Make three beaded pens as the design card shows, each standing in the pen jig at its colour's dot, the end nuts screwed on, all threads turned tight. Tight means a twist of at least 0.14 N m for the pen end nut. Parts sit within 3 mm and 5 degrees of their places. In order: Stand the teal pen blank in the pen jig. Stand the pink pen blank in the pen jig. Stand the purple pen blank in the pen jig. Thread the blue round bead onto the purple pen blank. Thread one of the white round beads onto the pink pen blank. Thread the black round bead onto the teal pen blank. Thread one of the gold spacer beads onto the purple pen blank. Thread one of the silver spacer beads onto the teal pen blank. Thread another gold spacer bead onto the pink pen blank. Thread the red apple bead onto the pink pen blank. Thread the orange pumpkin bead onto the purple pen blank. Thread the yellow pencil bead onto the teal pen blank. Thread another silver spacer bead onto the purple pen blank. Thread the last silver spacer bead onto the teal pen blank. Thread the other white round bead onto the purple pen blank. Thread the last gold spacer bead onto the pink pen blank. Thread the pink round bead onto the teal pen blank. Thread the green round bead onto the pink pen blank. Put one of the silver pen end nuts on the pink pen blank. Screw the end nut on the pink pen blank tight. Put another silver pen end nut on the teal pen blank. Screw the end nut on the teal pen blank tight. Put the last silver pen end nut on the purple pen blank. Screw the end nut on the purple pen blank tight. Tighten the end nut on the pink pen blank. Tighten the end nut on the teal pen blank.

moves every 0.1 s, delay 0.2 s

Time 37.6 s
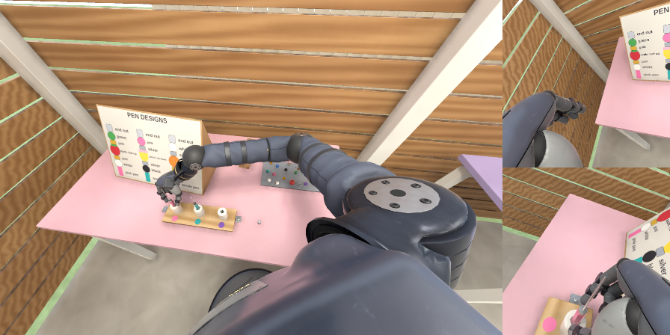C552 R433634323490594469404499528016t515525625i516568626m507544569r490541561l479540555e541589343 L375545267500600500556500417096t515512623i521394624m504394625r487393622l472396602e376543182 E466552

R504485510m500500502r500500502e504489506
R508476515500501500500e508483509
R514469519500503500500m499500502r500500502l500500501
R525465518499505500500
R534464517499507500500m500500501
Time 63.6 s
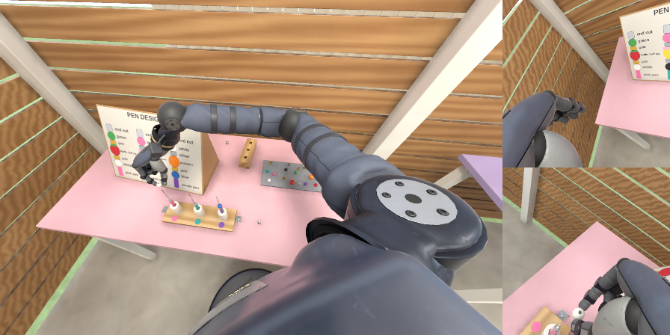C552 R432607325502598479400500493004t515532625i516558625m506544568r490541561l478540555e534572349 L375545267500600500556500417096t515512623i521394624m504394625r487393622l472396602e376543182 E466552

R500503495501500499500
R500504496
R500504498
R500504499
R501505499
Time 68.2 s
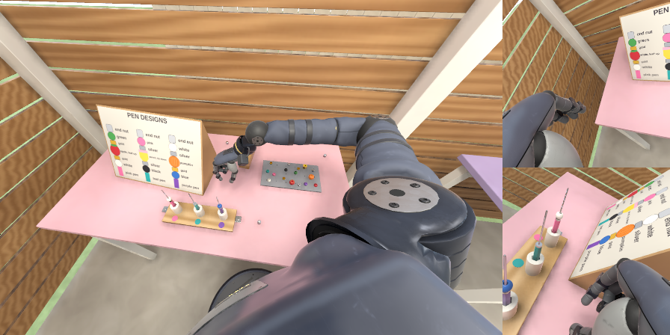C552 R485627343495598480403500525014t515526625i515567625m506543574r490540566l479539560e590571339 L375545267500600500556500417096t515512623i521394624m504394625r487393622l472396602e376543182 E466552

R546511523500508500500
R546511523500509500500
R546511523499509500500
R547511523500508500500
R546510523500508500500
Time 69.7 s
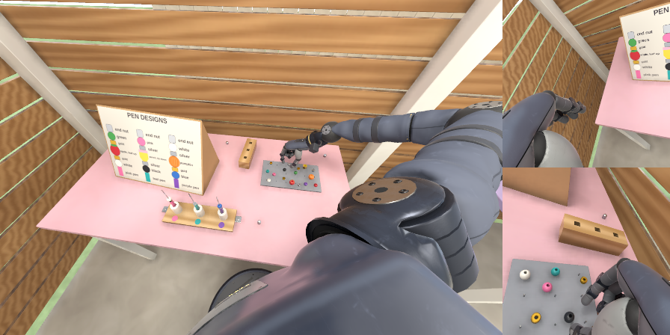C552 R544641372487598483419500559014t515526625i515567625m506543574r490540566l479539560e615550319 L375545267500600500556500417096t515512623i521394624m504394625r487393622l472396602e376543182 E466552

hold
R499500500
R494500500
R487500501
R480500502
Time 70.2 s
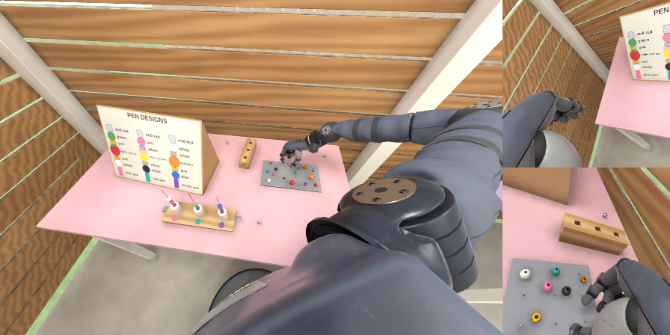C552 R543641372488598483419500559014t515526625i515567625m506543574r490540566l479539560e615551319 L375545267500600500556500417096t515512623i521394624m504394625r487393622l472396602e376543182 E466552

R476499502
R479499502
R486500502
R493500501
hold
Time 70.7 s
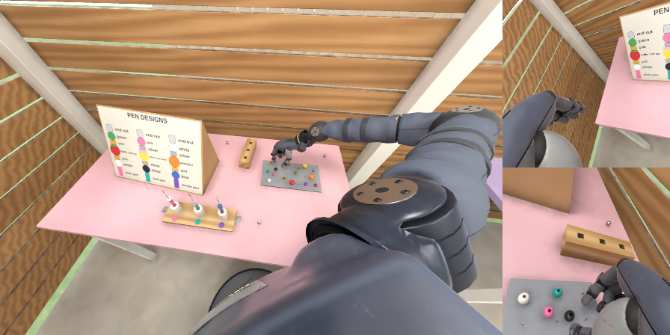C552 R533641373488598483419500559014t515526625i515567625m506543574r490540566l479539560e612556323 L375545267500600500556500417096t515512623i521394624m504394625r487393622l472396602e376543182 E466552

hold
hold
R499509499
R499518498
R499520499
R500515500
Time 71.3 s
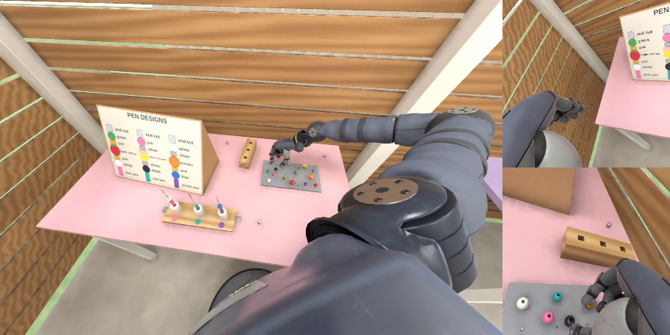C552 R532642373488598483419500559014t515526625i515567625m506543574r490540566l479539560e611557323 L375545267500600500556500417096t515512623i521394624m504394625r487393622l472396602e376543182 E466552

R501511500
R500507500
R500503500
hold
Rt500501500
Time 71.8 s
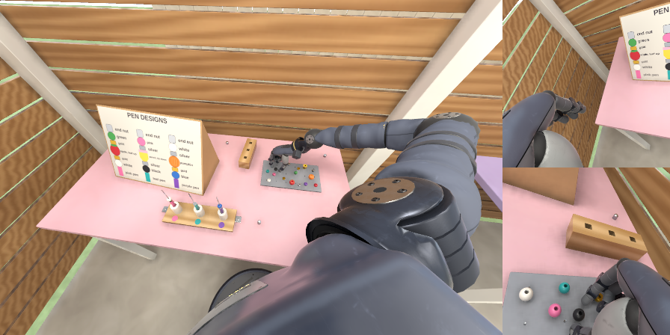C552 R532650373488598483419500559014t515526625i515567625m506543574r490540566l479539560e609560325 L375545267500600500556500417096t515512623i521394624m504394625r487393622l472396602e376543182 E466552

hold
Rt500505500i500497501
Rt500506500i500496501
Ri501495500
Rt500506500i501492500
Rt500505500i501492500
Rt499505500
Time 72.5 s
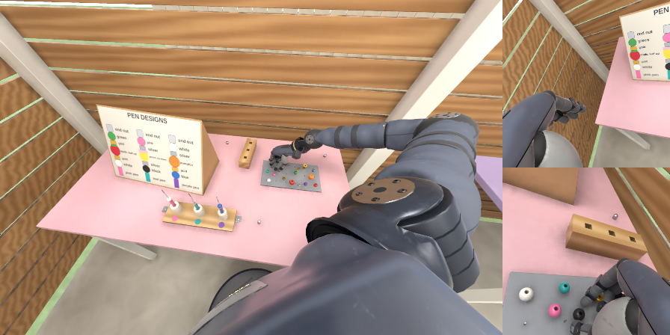C552 R532650373488598483419500559007t515532625i515563626m506543574r490540566l479539560e609560325 L375545267500600500556500417096t515512623i521394624m504394625r487393622l472396602e376543182 E466552

Rt500504498i501495498
Rt500505498i501494497m500500498r500500498l500500498
R500500499m500500497r500500497l500500497
R500493499
R498485499m500500497r500500497l501500498
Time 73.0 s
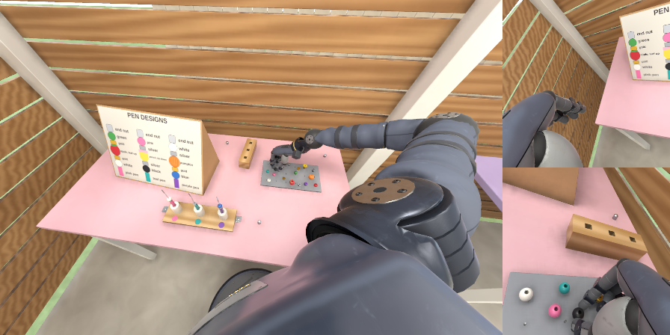C552 R532650373488598483419500559003t515533625i516559626m506543573r490540565l479539559e609560325 L375545267500600500556500417096t515512623i521394624m504394625r487393622l472396602e376543182 E466552

R489480493500498500500m500500497r500501498l500501498
R478480486500495500500
R468480479500493500500
R461480475500493500500
R458480473500492500500e491505510
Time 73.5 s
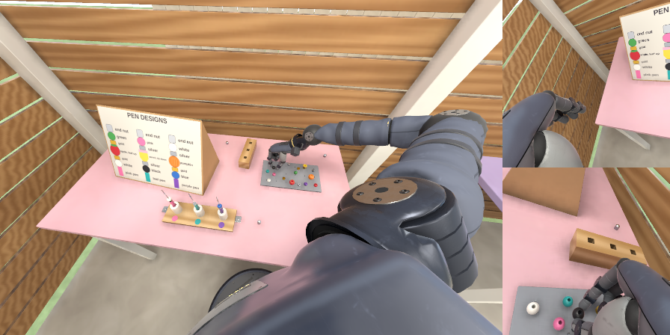C552 R526642369489598483416500555004t515533625i516559625m507544569r490541561l478540556e610558325 L375545267500600500556500417096t515512623i521394624m504394625r487393622l472396602e376543182 E466552

R459480473500492501500e486506513
R459480474500492501500
R459481473499492500500
R459480473500492500500
R459480473500492500500
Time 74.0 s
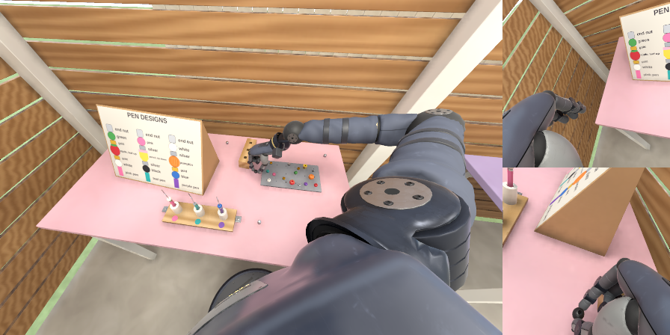C552 R506632356491598482410500544003t515533625i516559625m507543569r490541561l478540555e605561330 L375545267500600500556500417096t515512623i521394624m504394625r487393622l472396602e376543182 E466552

R459480473500492500500
R459480473500492500500
R459480473500492500500
R459480474500492500500e460507520
R460480474500492500500t501505498i500496499m500500499r500500499
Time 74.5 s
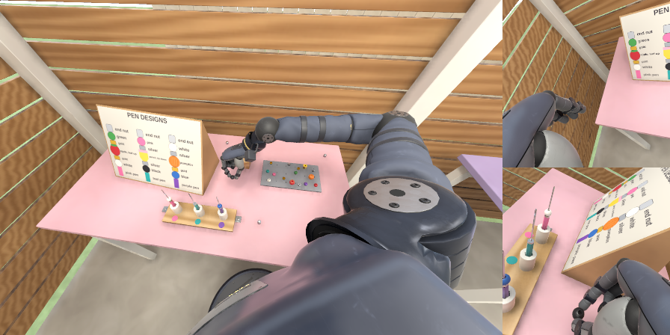C552 R482620340494598480404500528003t515533625i516559625m507543569r490541561l478540555e586570341 L375545267500600500556500417096t515512623i521394624m504394625r487393622l472396602e376543182 E466552

R460481474500492500500
R462482474500493501500
R465483477500494501500
R474487483500495500500
R483491488500497500500
